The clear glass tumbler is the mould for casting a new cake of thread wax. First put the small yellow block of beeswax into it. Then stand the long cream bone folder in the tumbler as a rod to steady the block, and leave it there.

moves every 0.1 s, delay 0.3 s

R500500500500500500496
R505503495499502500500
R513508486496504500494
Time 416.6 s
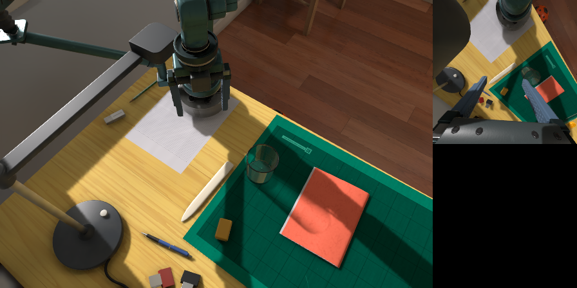C561 R490631347500600500599500515080

R521516475494507501500
R525524467491509501497
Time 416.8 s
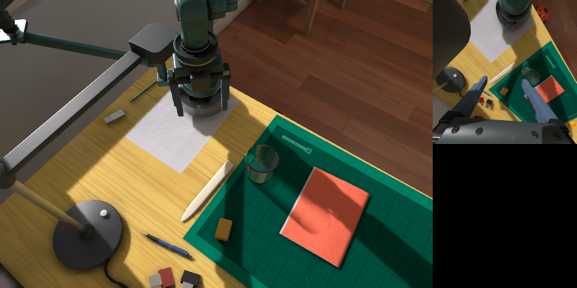C561 R490631347500600500599500515076

R522533461490511501500
R515541459489511500497
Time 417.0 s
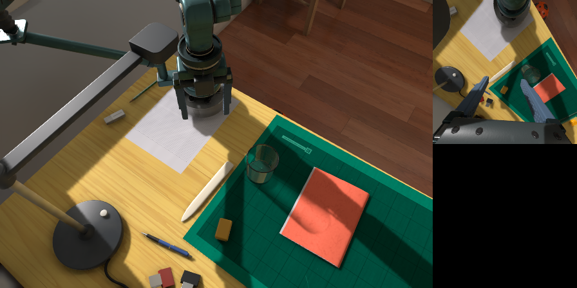C561 R493633345500600498599501512073

R507547458489511500500
R502550459489511501497
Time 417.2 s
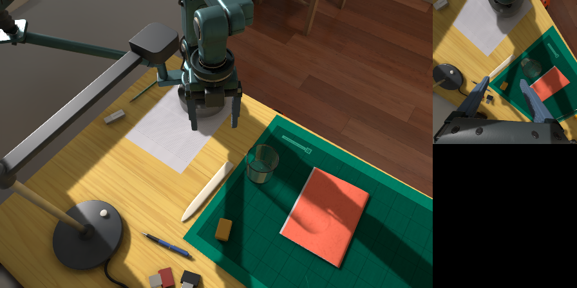C561 R497637339499600493600502506070

R500552459489511501500
R500552459490511501497
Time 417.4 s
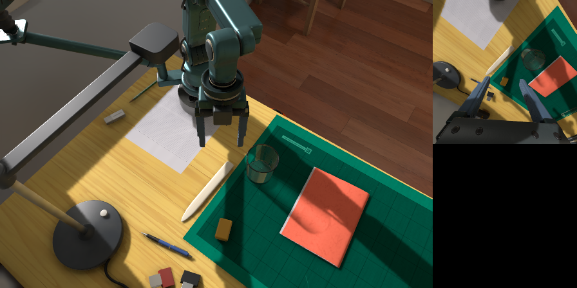C561 R500645332498599487600502499067

R499552458490511500500
R499552458489511501500
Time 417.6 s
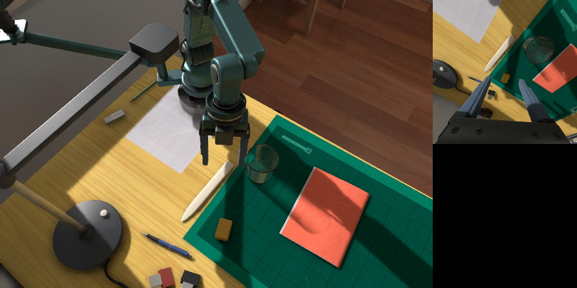C561 R501653325496598481600502492064

R498548462490510501500
R499541468491508501500
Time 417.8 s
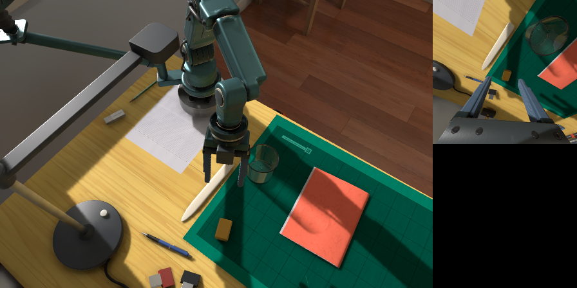C561 R501662318494597476599502486061

R499529477494506500500
R499517486496504500500
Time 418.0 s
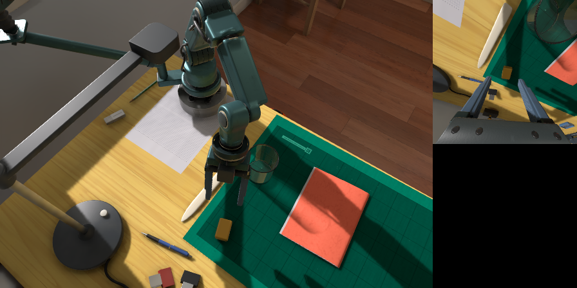C561 R501671310492595470598502479061

R499507493
hold
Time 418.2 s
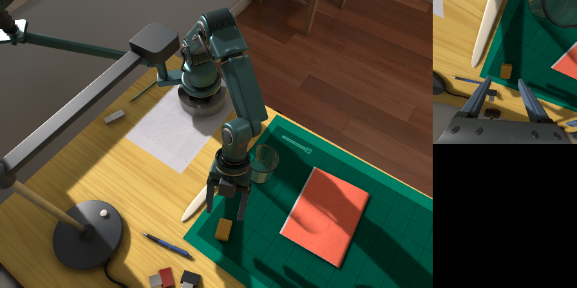C561 R501678305490594466597501474061

hold
hold
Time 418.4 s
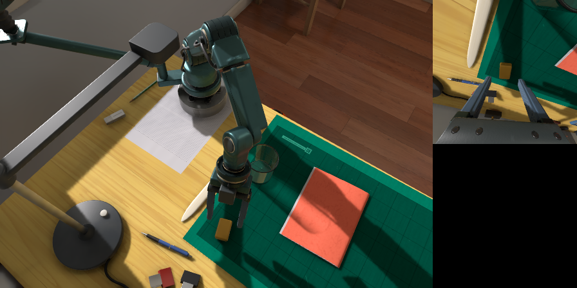C561 R501681303489593465596500472061

R500507498500500500497
R499514497500500500487
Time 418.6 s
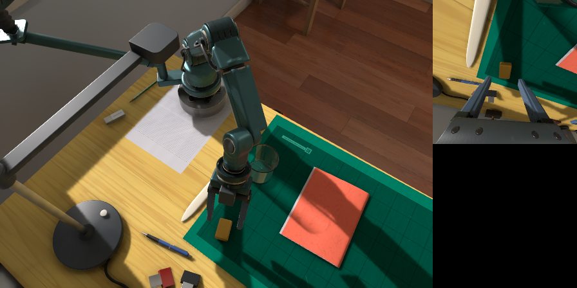C561 R501681303489593464596500472061

R498523495
R498527495
R498526495
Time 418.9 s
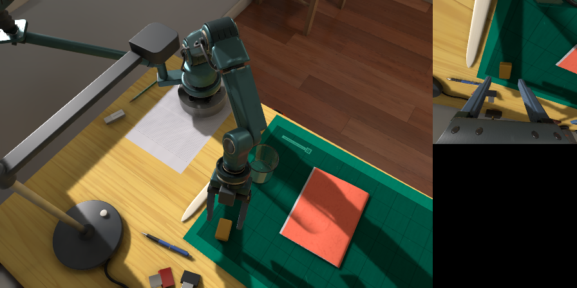C561 R501682303489593464596500472058

R499520497
R500511498
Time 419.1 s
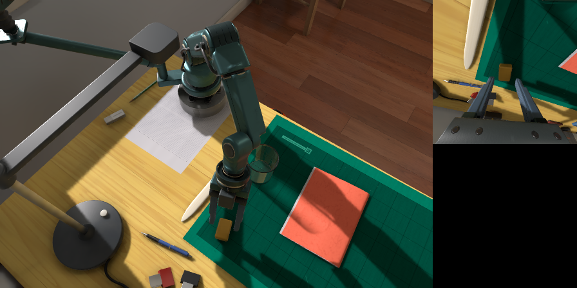C561 R501685302489593464596500472048

hold
R500501500
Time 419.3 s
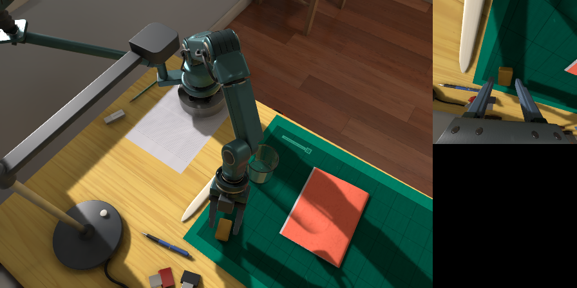C561 R500690301489593464596500472048

hold
R500500500500500500481
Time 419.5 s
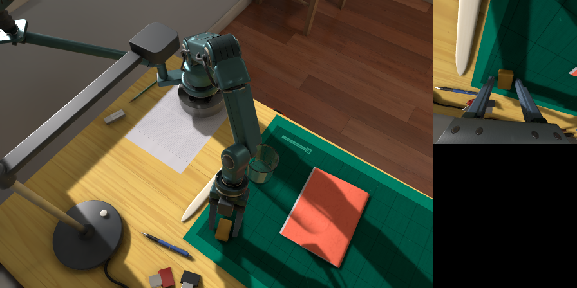C561 R500693300489593464596500472048

hold
hold
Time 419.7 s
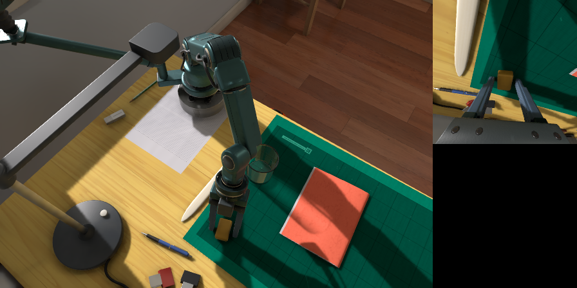C561 R500693300489593464596500472048

hold
R500496501
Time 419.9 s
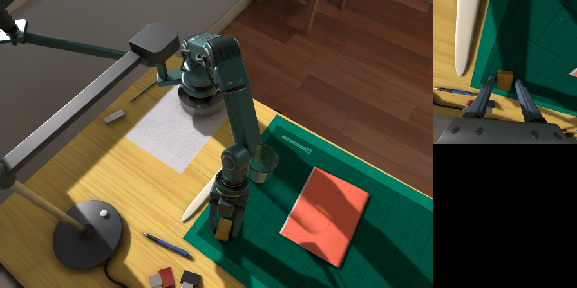C561 R500693300489593464596500472034

R501488502500499500500
R504476507502497500500
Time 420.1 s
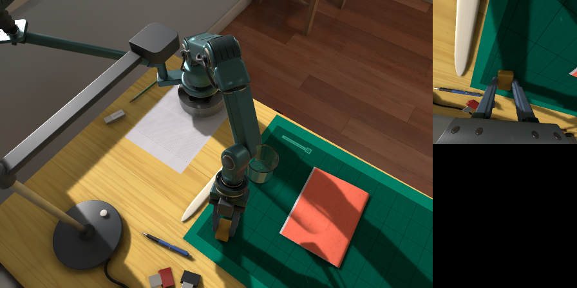C561 R500693300489593464596500472032

R510466515504494500500
R516458523507490499500
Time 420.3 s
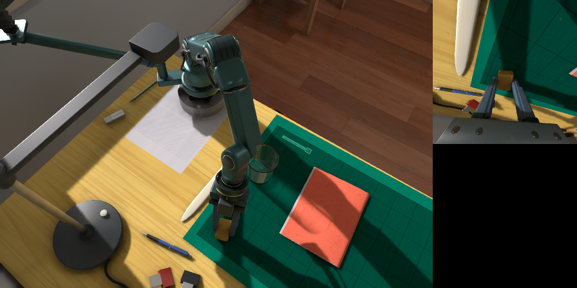C561 R500692301489593464596500472032

R521454530509487499500
R524454535510485499500
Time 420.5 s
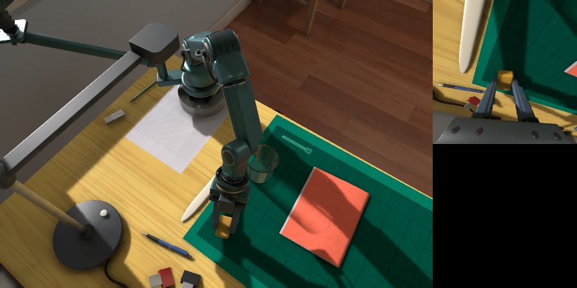C561 R501688302490593465596501474032

R527456537511484500500
R528465539512483500500
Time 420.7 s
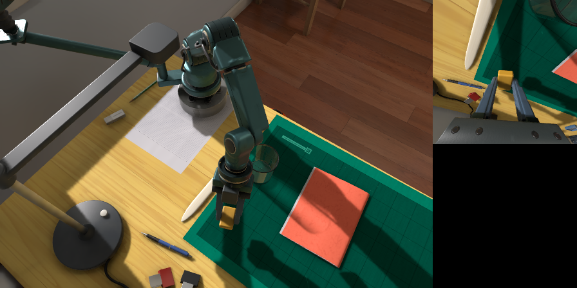C561 R504680306492594468598501480032

R528477541513483500500
R529489543513482499500
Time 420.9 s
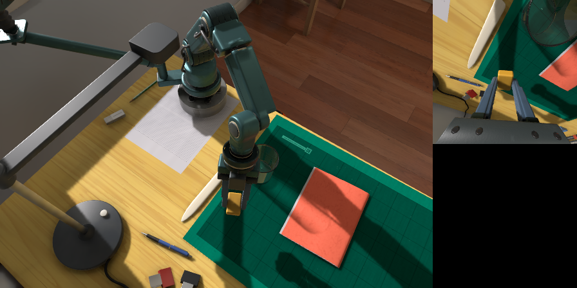C561 R508672312495596473599502489032

R529497544513482499500
R528501541513483500500
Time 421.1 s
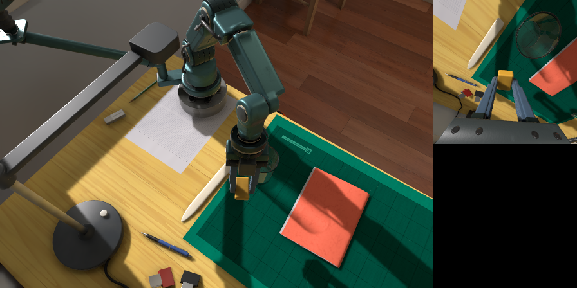C561 R512666319497598479600503499032

R523502535511485500500
R517502526508489500500
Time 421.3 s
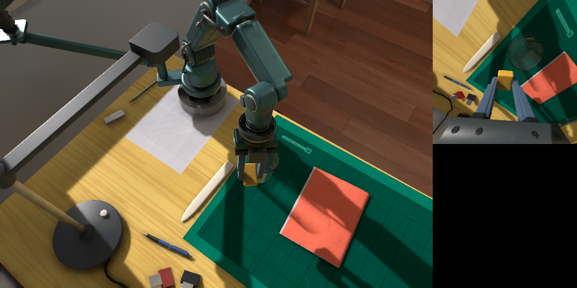C561 R517665327499599487600502510032

R510501516505494499500
R505501508503497500500
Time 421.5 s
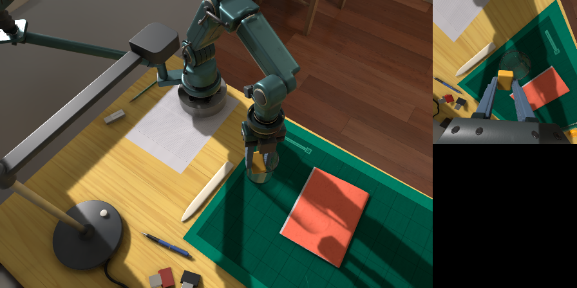C561 R522665334500600494598502520032

hold
hold
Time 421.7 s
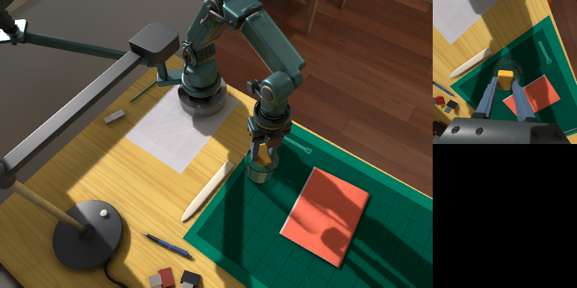C561 R524665338500600498596501526032

hold
R501506500
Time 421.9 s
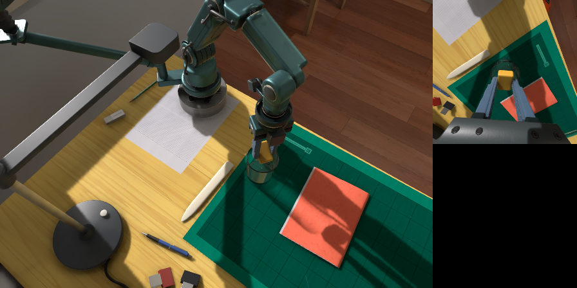C561 R525665339500600500596500528032

R501515500
R501529500
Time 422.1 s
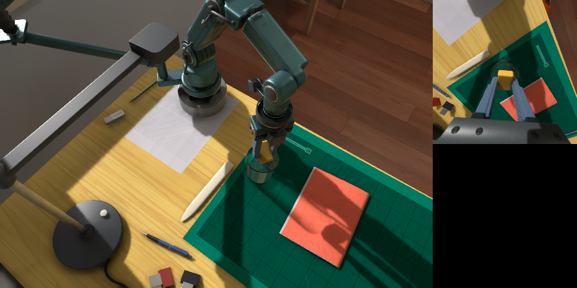C561 R525665340500600500596500528032

R500540500
R500545500500500499500
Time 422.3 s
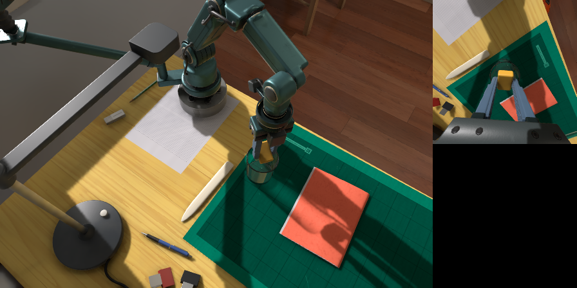C561 R525666340500600500596500528032

R500543500
R500535500
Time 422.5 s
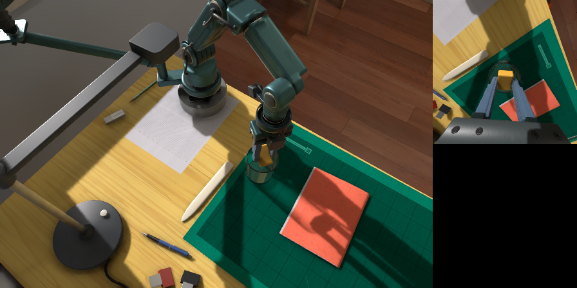C561 R525672340500600500596500528032

R500527501
R500518501
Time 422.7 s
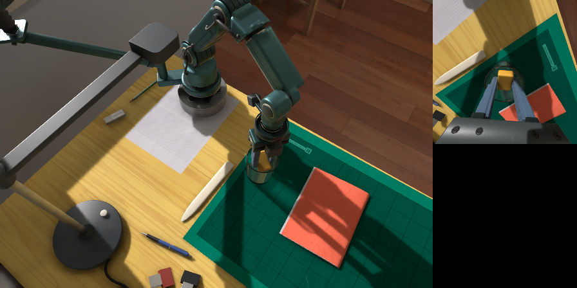C561 R525680340500600500596500528032

R500512501499500500500
R499506500499500500508
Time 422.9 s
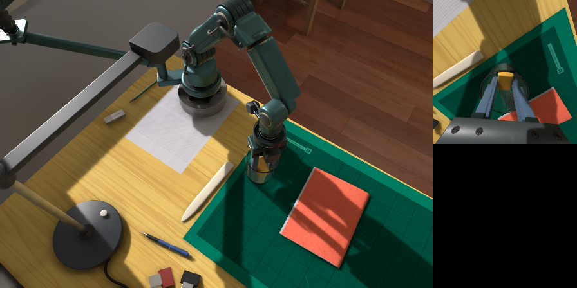C561 R525686340501600500596499528032

hold
hold
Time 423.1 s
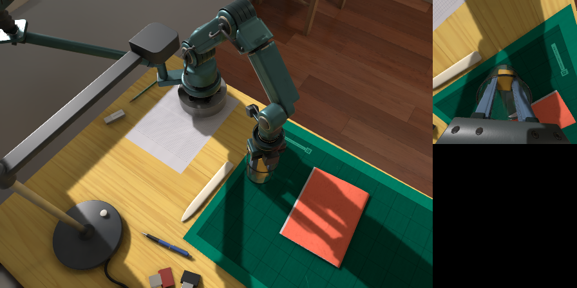C561 R525689340501600500596499528032

R500501500
hold
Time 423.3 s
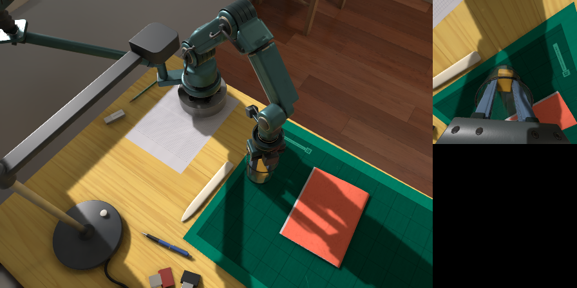C561 R525690340501600499596500528032

hold
hold
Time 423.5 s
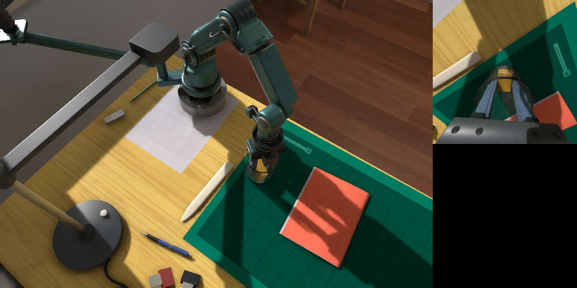C561 R525690340501600499596500528032

R500501500500500500510
R500501500500500500503
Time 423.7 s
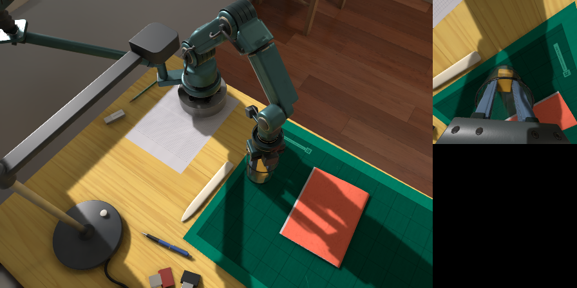C561 R525690340501600499596500528032

R500497500
R500490500501500500500
R500478500
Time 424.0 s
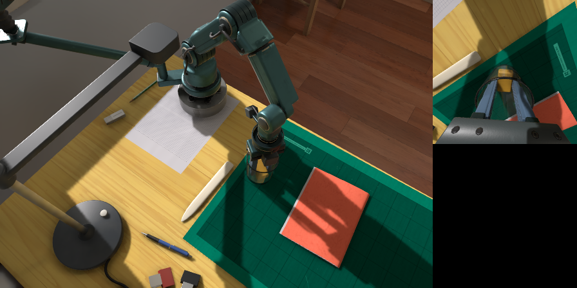C561 R525690340501600499596500528036

R500468499
R500458499
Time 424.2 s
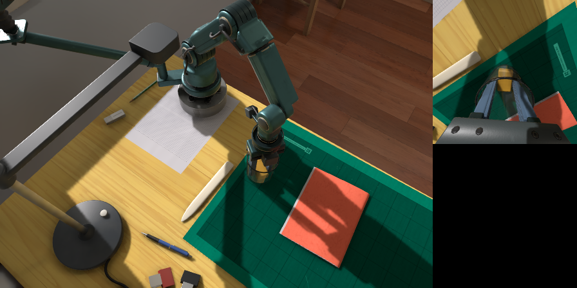C561 R525690340501600499596500528035

R500450499500500501500
R498453500499501501506
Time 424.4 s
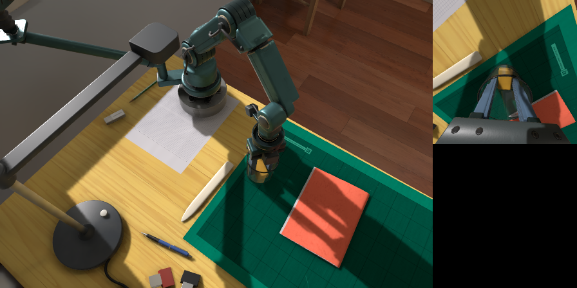C561 R525687340501600500596499528035

R495465499498504501500
R490479497496508501513
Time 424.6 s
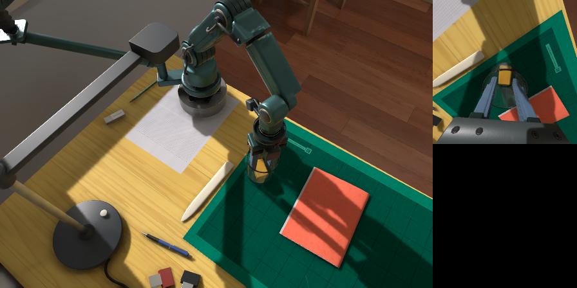C561 R525680340501600500596499528035

R484488495493513502500
R479492494491516502500
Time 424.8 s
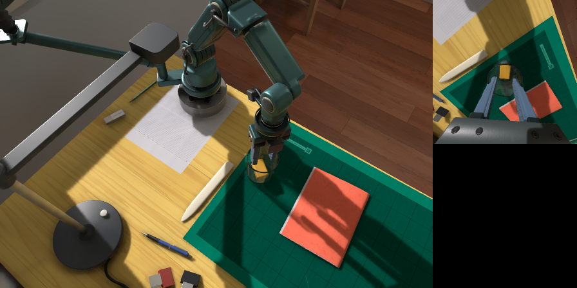C561 R525671339500600499596500528036

R476494493490518502500
R475496492489519503500
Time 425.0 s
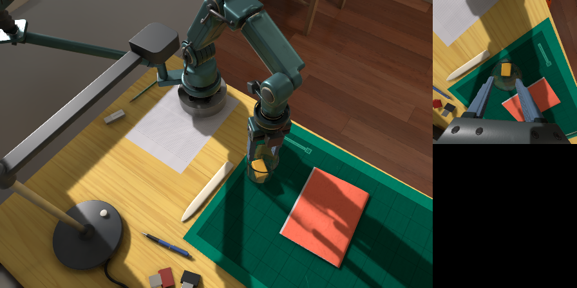C561 R524667339500600498597501524049

R475498492489519503500
R475499492489519503500
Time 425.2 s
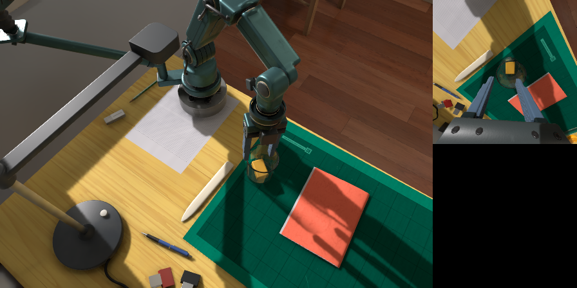C561 R521665338498600492599503515049

R475499493489519503500
R475499493489519503500
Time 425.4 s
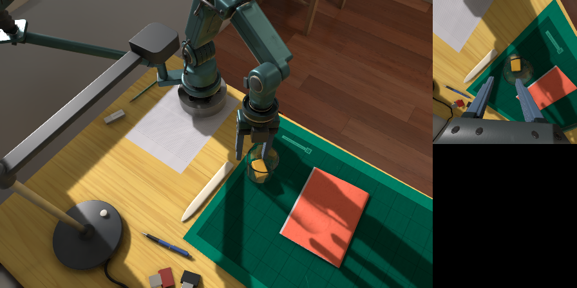C561 R516664336496599486600504503049

R475500493489519503500
R474504492489520502500
